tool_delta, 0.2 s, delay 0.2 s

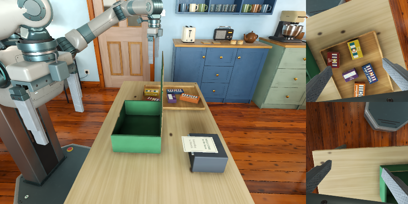R -234 261 351, 0 100 0, 24 0 97, 128. L 7 259 962, 0 100 0, 23 0 97, 128. Base. Camera 497, 0 50 87, 100 -1 0

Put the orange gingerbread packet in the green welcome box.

R500500500500500500500 L500500500500500500500 B543422554
